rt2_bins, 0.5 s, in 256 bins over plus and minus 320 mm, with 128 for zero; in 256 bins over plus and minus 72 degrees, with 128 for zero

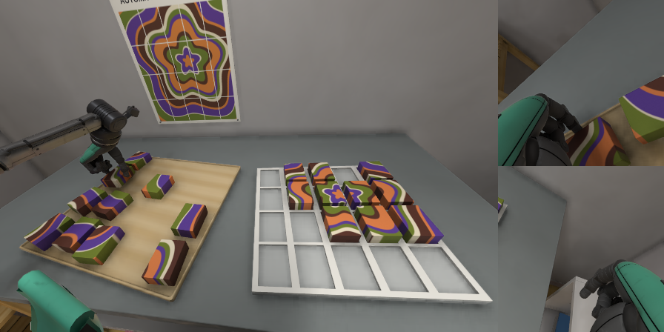R 450 -379 226, 0 1 -100, 100 0 0, 40, tips 15 9 124, 15 84 125, 6 44 74, -9 40 66, -21 39 60. L 416 641 47, 0 0 -100, 24 -97 0, 34, tips 15 -13 125, 15 -78 125, 6 -44 69, -10 -40 62, -21 -40 56. Base. Head 24 26. Camera 173 38 383, 72 36 -59, 40 -91 -8

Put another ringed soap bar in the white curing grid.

0 128 128 128 128 128 128 150 128 128 128 128 128 128 128 128 128 128 128 128 128 128 128 138 100 146 128 128 96 206 128 129 128 128 127 128 128 128 126 128 128 127 128 128 126 128 128 128 128 128
